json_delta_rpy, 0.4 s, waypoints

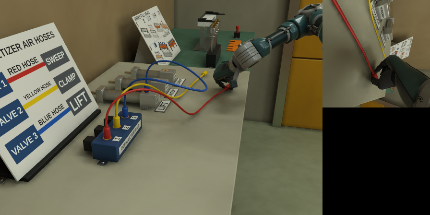R 385 -420 865, -19 -59 -79, 96 -29 -1, 4, tips 15 34 125, 15 63 126, 7 43 74, -10 40 66, -22 39 59. Base. Camera 292 834 1332, 25 -88 -41, -96 -27 -1

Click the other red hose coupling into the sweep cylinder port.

{"arm": {"position": {"x": 0.2, "y": -0.5, "z": 18.5}, "grip": 0.00, "thumb": {"thumb_x": 1.1, "thumb_y": 13.2, "thumb_z": -4.7}, "index": {"index_x": 2.2, "index_y": -13.8, "index_z": -4.9}, "middle": {"middle_x": 0.1, "middle_y": 0.2, "middle_z": -5.2}, "ring": {"ring_x": 0.0, "ring_y": 0.0, "ring_z": -5.2}, "little": {"little_x": 1.5, "little_y": 1.3, "little_z": -4.8}}, "base": {"forward": 0.0, "left": -0.1, "turn_left": 0.0}}
